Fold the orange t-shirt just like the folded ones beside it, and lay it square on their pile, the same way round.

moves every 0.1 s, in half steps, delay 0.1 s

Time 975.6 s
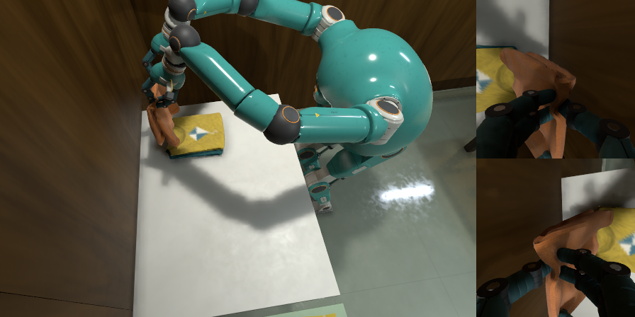C559 R428646417449584484584553513003t500489644i512509644m488509645e499625482 L432646390446584501416446488000t500509645i512493646m488493647e520624350

R466508495500502507500i500486494 L466510495499500505500
R476510496500500507500 L475510497500500507500
R482512497499500505500 L482512497
R487516498 L487516498500500504500
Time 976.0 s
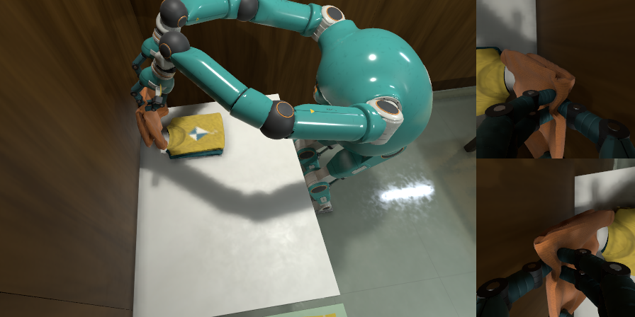C559 R420648416445582483581557512003t500489644i512509644m488509645e499627478 L424648389443582500419443488000t500509645i512493646m488493647e518626354

R489518497499500503500 L490520499
R492520498 L493520500499500503500
R496520500499500503500 L496518500499500503500
R496518500499500503500 L497518499499500503500
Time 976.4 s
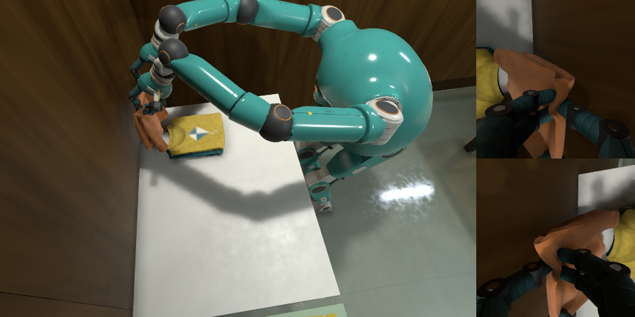C559 R417653415443581483580559512003t500489644i512509644m488509645e498630478 L421653389441580500420441488000t500509645i512493646m488493647e517629353

R497516499 L497516499
R499514498 L497514499
R500512500 L499512498
R500508500499500503500 L500510500
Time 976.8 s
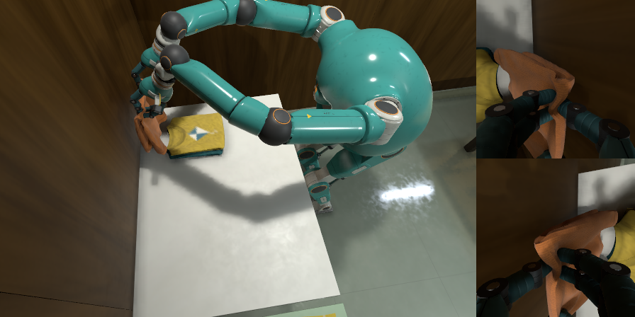C559 R417656415443580483579560512003t500489644i512509644m488509645e498631479 L421656389440580500421440488000t500509645i512493646m488493647e517630352

R500504500
R501502502500500500500
hold
hold
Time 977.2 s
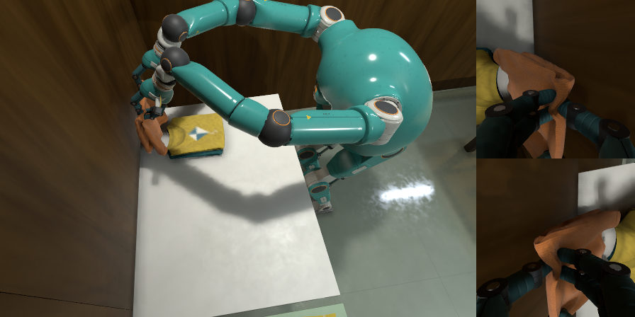C559 R417657415442579482579560512003t500489644i512509644m488509645e497632480 L420657389440580500421440488000t500509645i512493646m488493647e517631352

hold
hold
hold
hold
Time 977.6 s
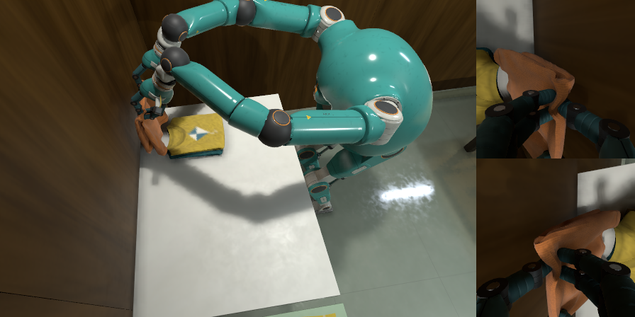C559 R417657415442580482579560512003t500489644i512509644m488509645e497632480 L421657389440580500421440488000t500509645i512493646m488493647e517631352

hold
hold
hold
R500502500 L500504500
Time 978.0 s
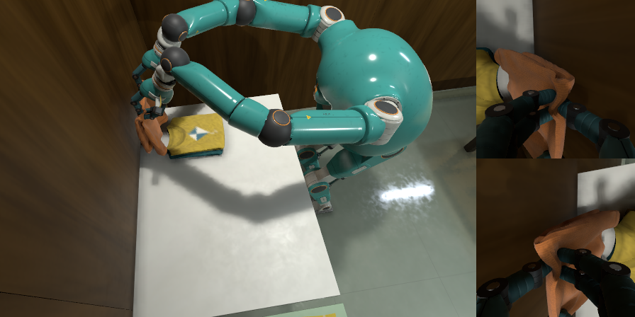C559 R417657415442580482579560512003t500489644i512509644m488509645e497632480 L421657389440580500421440488000t500509645i512493646m488493647e517631352

R500506500 L502508499
R502512499 L503512498
R504514500 L504512500
R507514500 L507512500
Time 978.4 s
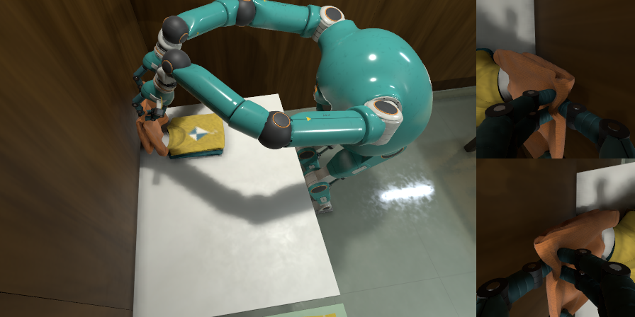C559 R417659415442580482579560512003t500489644i512509644m488509645e497633481 L421659388440580500421440488000t500509645i512493646m488493647e517632350

R511512503 L512512500499500503500
R517508501 L516510500
R523506503 L523506503
R528504504499500503500 L528504504
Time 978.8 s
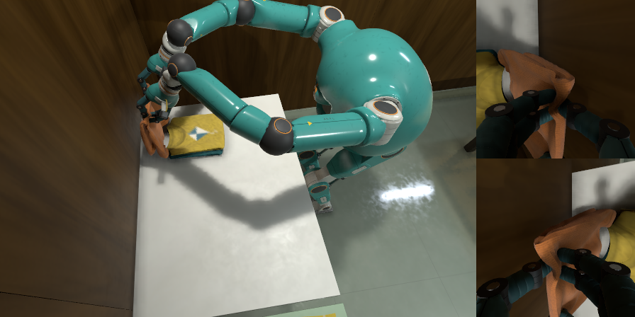C559 R420661415442579483579560512003t500489644i512509644m488509645e497634484 L424661389439579500421439489000t500509645i512493646m488493647e518633347

R532504506 L531504505501500502500
R532504506 L531504505499500503500e514492473
R530506503500500500500 L530504503
R530506503499500503500 L528504504501500502500
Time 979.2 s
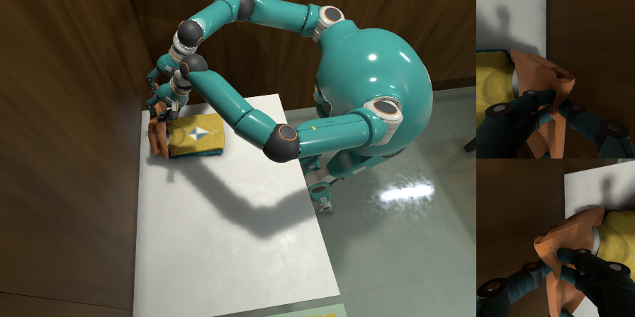C559 R427662417441578482578562511003t500489644i512509644m488509645e496634490 L430662390438578499422438489000t500509645i512493646m488493647e520632341

R529508506 L528508504501500502500
R528508504 L528508504499500503500
R528506504499500503500 L528508504
R525506503 L524508502
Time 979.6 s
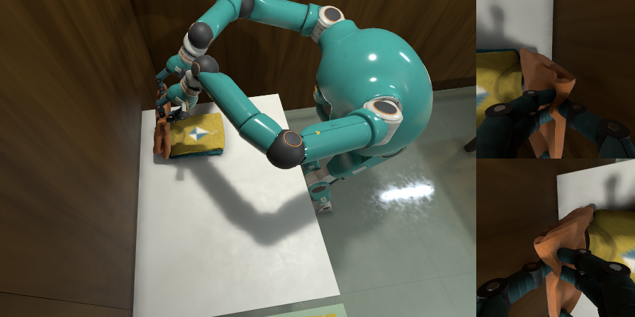C559 R433664417439577482577563511003t500489644i512509644m488509645e497635495 L437664391436577499424436489000t500509645i512493646m488493647e523632337

R518506503e503494512 L520506502498500501500
R513504502 L515504502
R510502501 L513504502
hold
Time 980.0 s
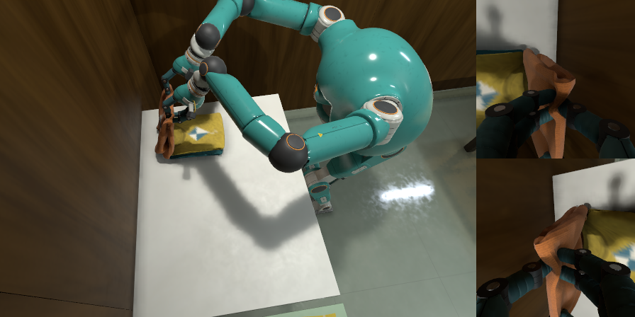C559 R437665418438577482576564511003t500489644i512509644m488509645e497634498 L441665391436576499424436489000t500509645i512493646m488493647e524632334

R501500502
hold
hold
L500500500501500502500
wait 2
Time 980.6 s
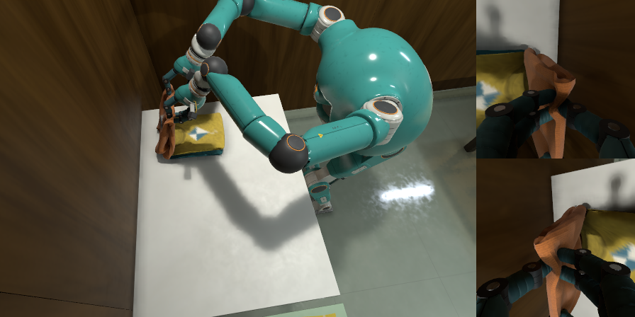C559 R437665418439577482576564511003t500489644i512509644m488509645e497634498 L441665391435576499424436489000t500509645i512493646m488493647e524632334

hold
R504502500499500503500 L503502501
R507504500 L505504501
R510506501 L510506501
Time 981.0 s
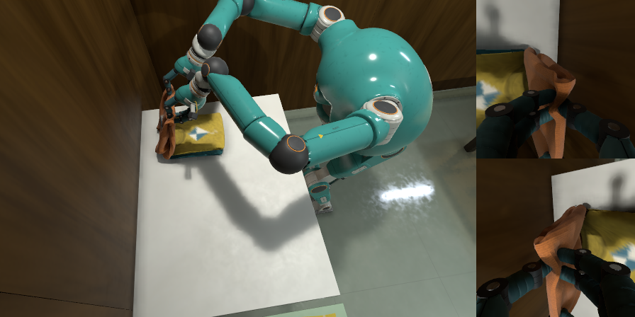C559 R438666418438576482576565511003t500489644i512509644m488509645e497634499 L442666391435576499424435489000t500509645i512493646m488493647e524632334

R513510502501500502500 L513508502499502503500
R515512502 L517512501
R518514503499500503500 L520514502499500503500
R521516504 L520516502
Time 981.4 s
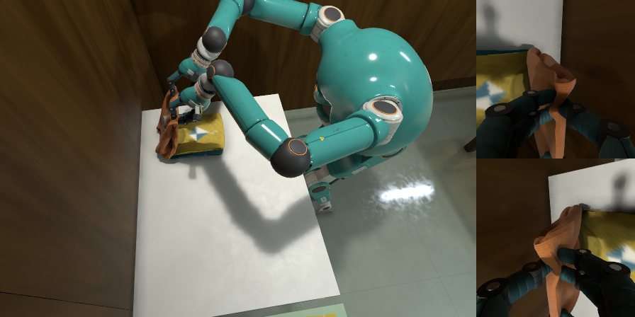C559 R441668419436575482574566511003t500489644i512509644m488509645e497635501 L445668392434575499426434489000t500509645i512493646m488493647e525633331

R523518503499500503500 L521518504499500503500
R523518503500500504500 L523518503500500504500
R523518503500500504500 L523518503
R523518503499500503500 L523518503499500503500
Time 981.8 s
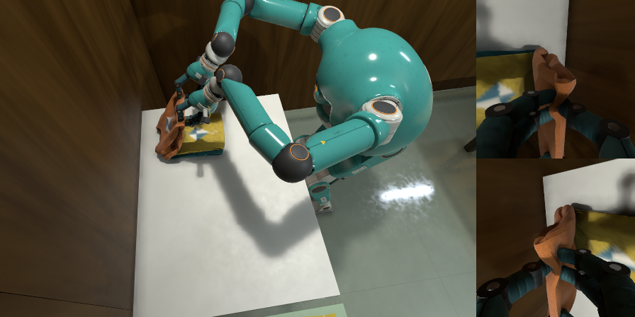C559 R445671419435573482573568511003t500489644i512509644m488509645e497637503 L449671392432573499427432489000t500509645i512493646m488493647e526634329

R522520505498500504500 L523520503499500505500
R522520505499500505500 L521520504
R523520503500500504500 L521520504500500504500
R522520501500500504500 L522520501499500505500
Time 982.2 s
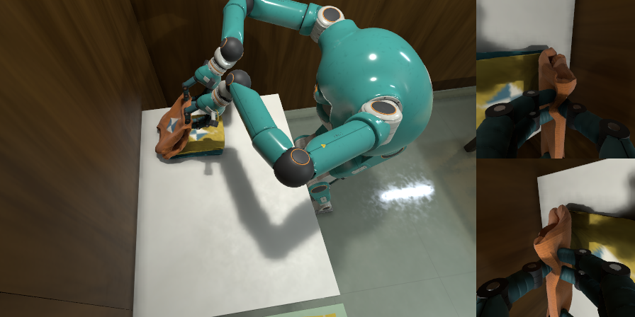C559 R450676420432571481570570510003t500489644i512509644m488509645e497639505 L454675393430571499429430490000t500509645i512493646m488493647e527636327

R521520504499500505500 L522522501499500505500
R521520504 L521522504
R521522504499500503500 L521520504500500504500e502504496
R520520502500500504500e500502504 L520518502499500505500
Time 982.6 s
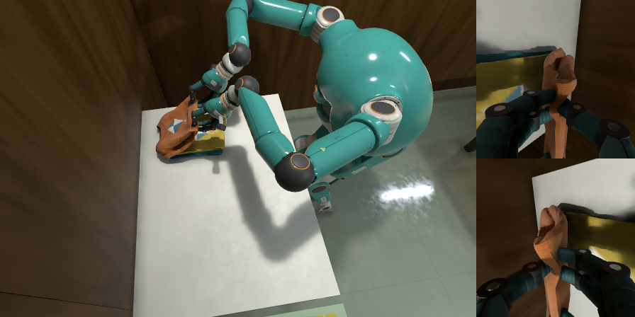C559 R455680421430569481568572510003t500489644i512509644m488509645e497641507 L458680394427569498432427490000t500509645i512493646m488493647e528639326

R518518503499500505500 L518518503499500505500
R514514501 L515516502
R511516503499500503500 L513516502
R508510502 L507510500499500503500
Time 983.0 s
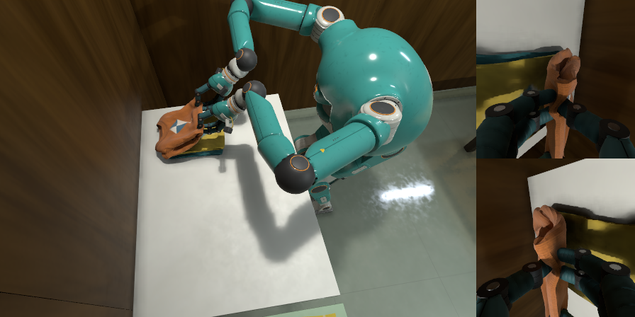C559 R458684421428566480566575509003t500489644i512509644m488509645e497643507 L462684394425566498434425490000t500509645i512493645m488493647e528640325

R505508501501500502500 L505508501
R503504501 L504504500
hold
hold
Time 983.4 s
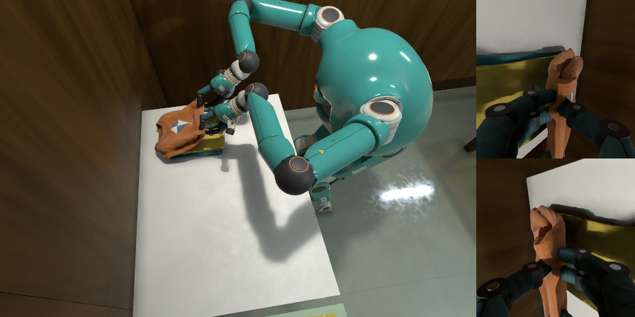C559 R459685421427565480565575510003t500489644i512509644m488509645e497644507 L463685394424565498435424491000t500509645i512493645m488493647e528641325

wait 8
R505504501 L503504501
R508508502499500503500 L505508501
R511512503 L511512503499500503500
R513516502499500503500 L515516502
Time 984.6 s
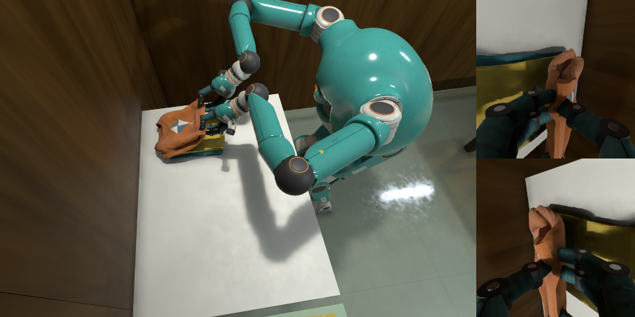C559 R460686421427565480565576510003t500489644i512509644m488509645e497644507 L464686395424565498435424491000t500509645i512493645m488493647e528641324

R518520503499500503500 L518520503500500504500
R521522504500500504500 L520524502500500504500
R523524503499500505500 L523524503499500505500
R523524503499500505500 L523524503499500505500
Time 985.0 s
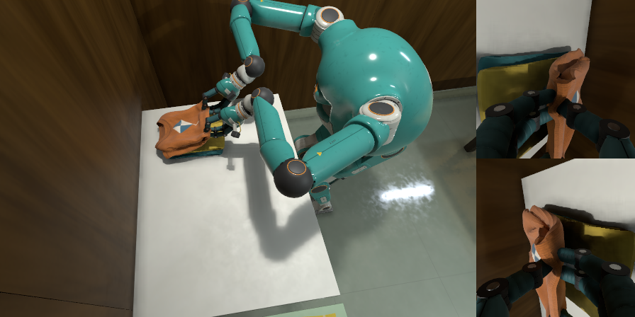C559 R464691422425563480562578509003t500489644i512509644m488509645e497648507 L468691395422563498438422491000t500509645i512493645m488493647e528645324

R521524504 L520524502499500505500
R518524503500500504500 L520524502e496510505
R518522503499500505500e499510494 L518522503499500503500
R519520505499500505500 L518518503499500505500
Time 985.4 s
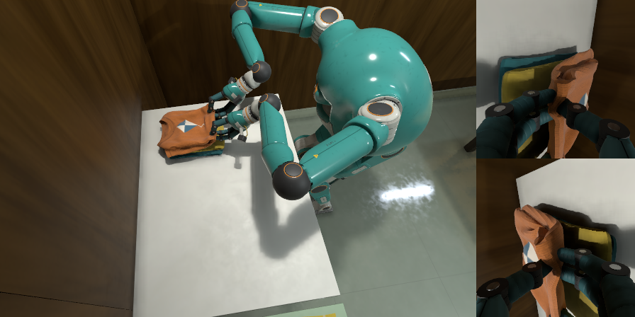C559 R468695423423560480560580509003t500489644i512509644m488509645e496651507 L472696396420560497440420491000t500509645i512493645m488493647e527648324

R518516503 L518518503499500505500
R515522502499500503500 L517520501500500504500
R513516502500500504500 L513516502
R511512503 L510512501499500503500
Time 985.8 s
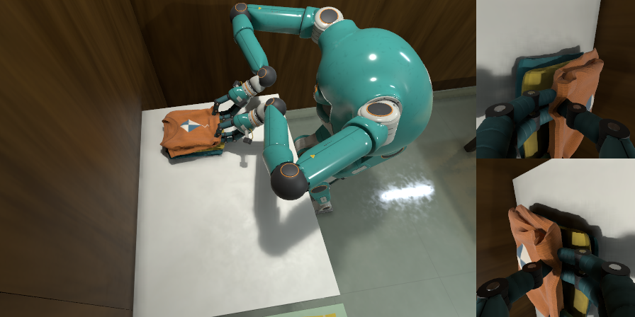C559 R472700423421558479557582508002t500489644i512509644m488509645e496654506 L476699396418557497443418492000t500509645i512493645m488493647e526651325

R508512502499502503500 L507510500
R505510501 L507510500
L504508500500500500500
hold
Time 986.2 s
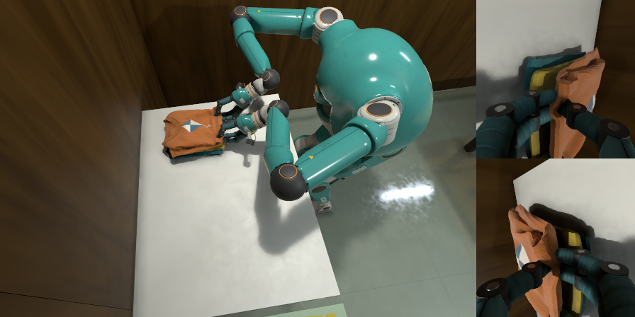C559 R474701424419555479555583508002t500489644i512507644m488509645e496656505 L478701397417556497445417492000t500509645i512494645m488493647e526653326

R500506500
hold
hold
hold
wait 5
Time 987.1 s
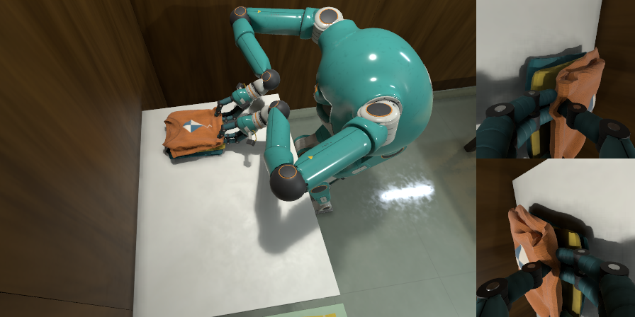C559 R474701423419555479555583508002t500489644i512508644m488509645e496656505 L478701397417555497445417492000t500509645i512494645m488493647e526653326

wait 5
R498498501t500519490i500489495m500488494 L499496498t500478488i500514493m500517491
R498492501t500518491i500490496m500488495 L497492499t500489494i500505497m500507496
R498490501t500513494i500493497m500492497 L497490499t500502499i500495500m500496499
R500490500t500502499i500502501m500502501 L500490500t500504500i500495501m500495500
R499492498t500494501i500508502m500508502 L500492500t500510500i500490501m500489500
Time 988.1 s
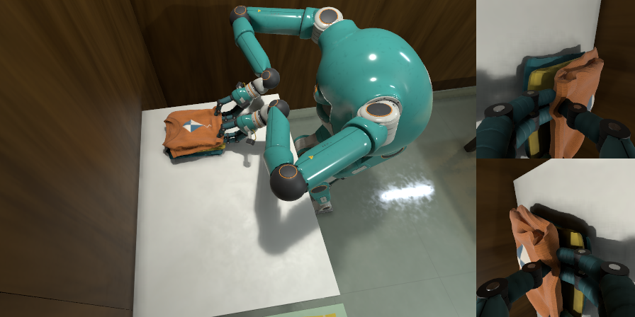C559 R474700424419556479555583508003t500488644i512509645m488509645e496655505 L477700397417556497445417492003t500511645i512491645m488491646e526652325

R497492499t500493501i500509502m500509502 L497492499t500507500i500492501m500492500
R496494500t500489501i500511501m500511501 L495494499t500509500i500491501m500491500
R496494500t500494501i500506501m500506501 L495494499t500504500i500496500m500496500
R496494500t500495500i500506500m500505500 L496496500t500505500i500494500m500495500
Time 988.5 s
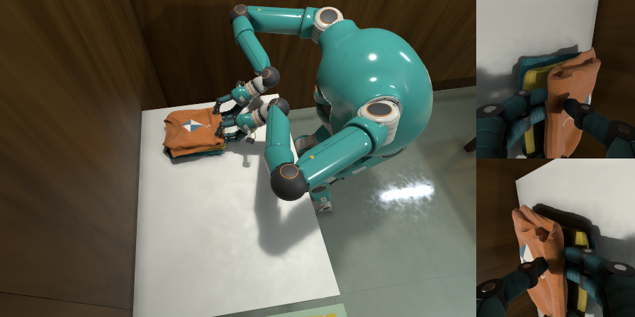C559 R473698424419556479555583508018t500482645i512517646m488517647e496654505 L477698396417556497445417492019t500519645i512483646m488482646e526651325

R497496499i500505500 L498496501t500502500i500495500m500497500
R503498501i500503500 L503498501i500496500m500498500
R510500501 L510498501
R515500502 L515500502
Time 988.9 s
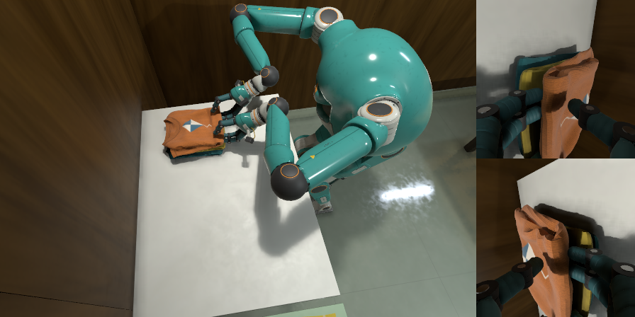C559 R473697424419556479555583508027t500477645i512522646m488522647e496654505 L477698396417556497445417492027t500523645i512478646m488478646e526651325

R520500502 L521500504i500500501
R523500503i500499500e498492492 L523500503i500501500
R523500503e499494494 L523498503e494494506
R523498503 L523498503
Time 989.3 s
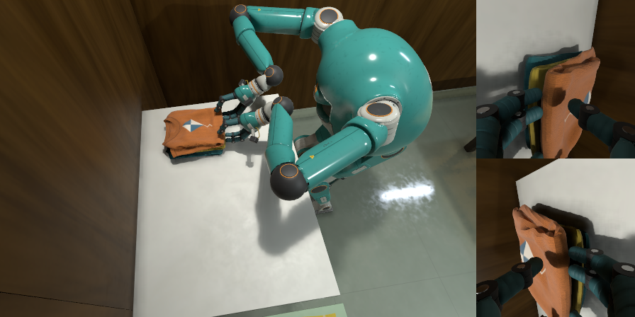C559 R478697424419555479555583508028t500477645i512522647m488522647e496653504 L482698397417556497445417492028t500523645i512477647m488478646e526651326

R523498503 L521498504
R518500503 L517502501
R513500502 L513500502
hold
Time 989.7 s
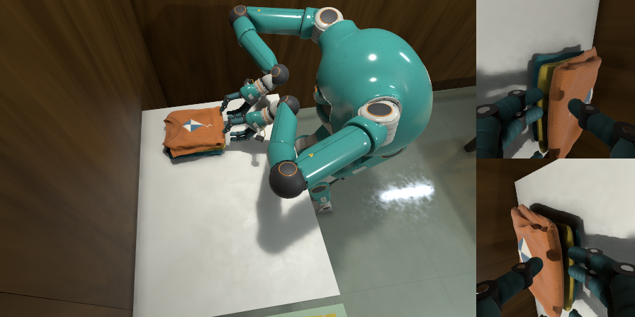C559 R482697425419556479555583508028t500477645i512522647m488522647e496654503 L485697398417556497445417492028t500523645i512478646m488478646e525651327

L501500502
hold
hold
R504494502501500497500 L503494498501500497500
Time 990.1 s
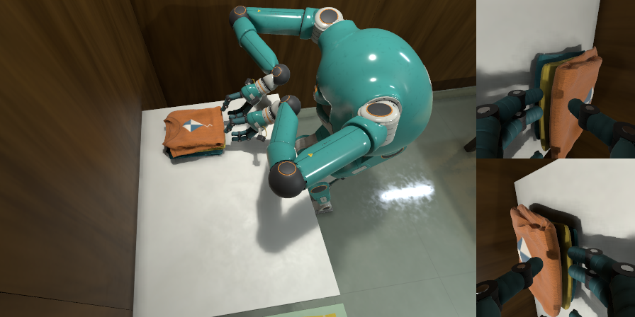C559 R482697425419556479555583508028t500477645i512522647m488522647e496654502 L486697398417556497445417492028t500523645i512478646m488478646e525651327

R507486503501500495500 L506486499501500495500
R509478506502500492500 L509478499500500493500
R510472508503500489500 L511474498500500488500
R510464508502500485500 L511464495501500486500
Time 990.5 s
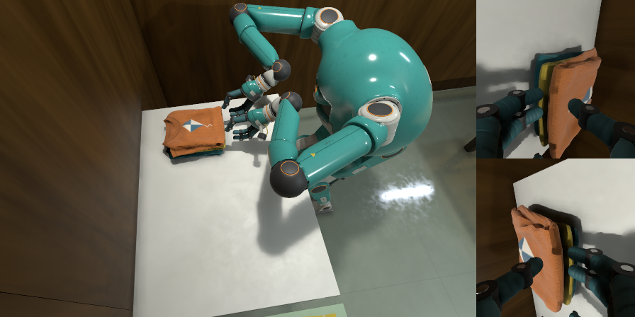C559 R484694426422560480559580509028t500477645i512522647m488522647e496652503 L488694398420559497441420492028t500523645i512478646m488478646e526649326

R507458508501500483500t500498500i500502500m500502500e508458516 L510458494501500483500t500502500i500498500m500498500
R502456508503500482500 L506454491503498482500
R499452505503500482500t500496500i500504500m500504500 L503452489502498480500t500504500i500496500m500496500
R491450508505500481500 L496452486502500480500e526454484
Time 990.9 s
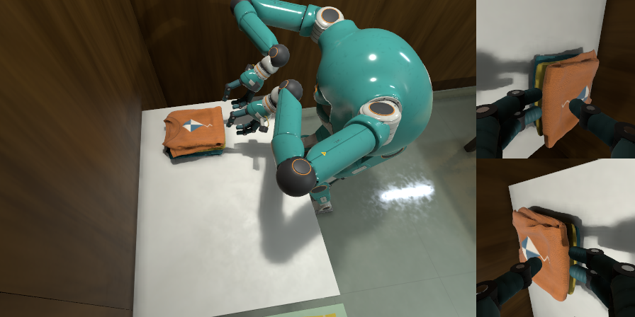C559 R485685428431570481569572510031t500475645i512523647m488523647e497644507 L490685396428569498431428490030t500524645i512477646m488477646e529641323

R483450510505500481500t500496500i500504500m500504500 L490450483502500480500t500504500i500496500m500496500
R479450512504500479500i500503500 L484450482502498480500
R476452515504502479500t500496500i500504500m500504500 L480452482501498478500t500504500i500496500m500496500
R474454516505502481500 L477454481501500478500
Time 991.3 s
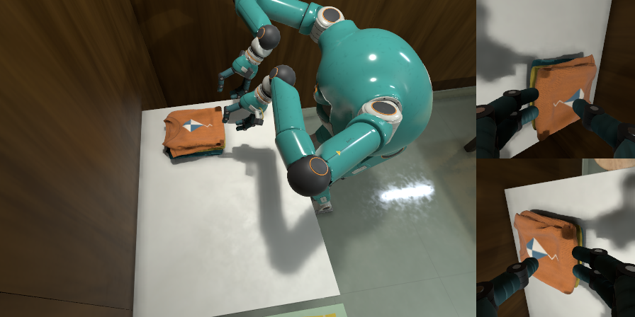C559 R482674430442580484579560512038t500471645i512527647m488527647e499637512 L488674392440580499421440488038t500528645i512473647m488473647e534632320

R473456514503500482500t500496500i500504500m500504500 L475456482500500481500t500504500i500496500m500496500
R470458511504500484500 L472458482501498483500
R467460511504502484500t500496500i500504500m500504500 L469460484501498483500t500504500i500496500m500496500
R463464508504502484500 L466464483500498484500
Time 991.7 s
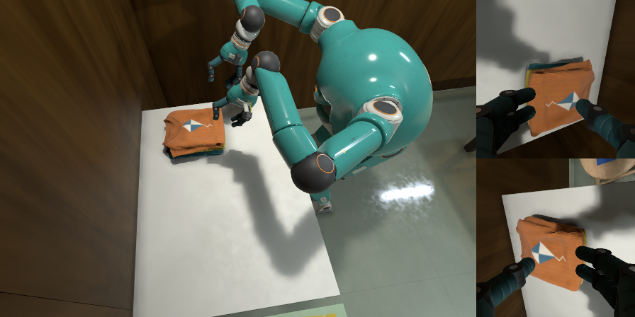C559 R476665433454588487587548513046t500468645i512531647m488531647e501633513 L483665388452588499413452487046t500532645i512469647m488469647e535629320

R462468507505502485500t500496500i500504500m500504500 L466466483498498485500t500504500i500496500m500496500
R466472506504500488500 L469472484499500487500
R470478504504500491500t500496500i500504500m500504500 L474478488500500488500t500504500i500496500m500496500
R476484503503502493500i500504500 L479484489500498493500
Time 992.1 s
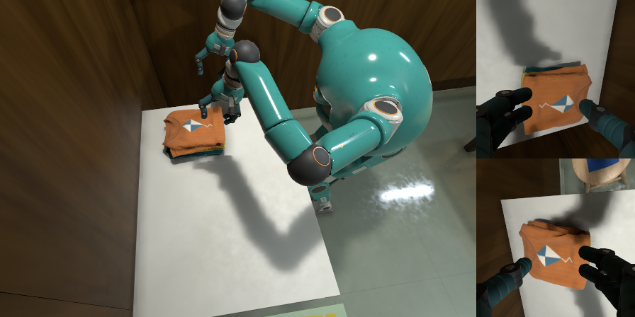C559 R468657435465593490592536514054t500463645i512535647m488535647e501630510 L476657384464593499408464487054t500536645i512465646m488465647e533626324

R483490503502502496500i500503500 L486490492500498496500
L492496495
R497498499500500500500m500501500 Li500499500m500499500
Re503492501
